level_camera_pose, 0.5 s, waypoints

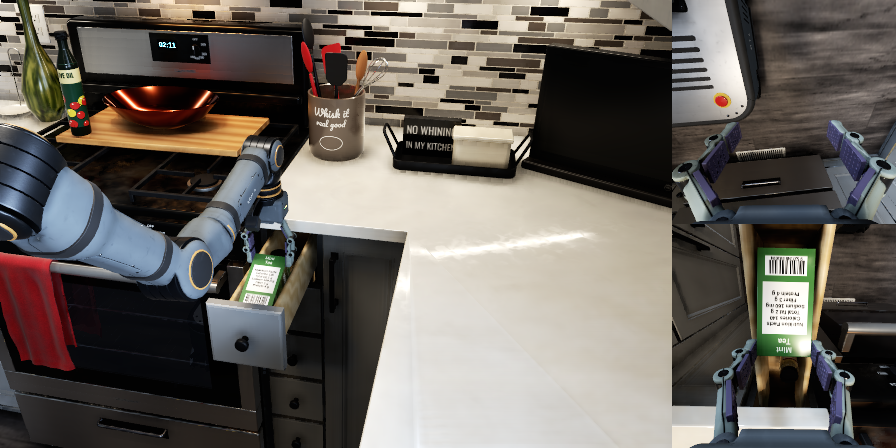R -136 643 1038, 1 100 3, -98 0 21, 69. L -816 1078 690, -5 99 11, -97 -8 23, 106. Camera 1527, 0 48 88, 100 0 0
R466661510501600503402500521069 L296769423495599511403492523106

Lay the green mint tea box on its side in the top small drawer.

R467666513501600503402501521066 L296769422495599511403492523106
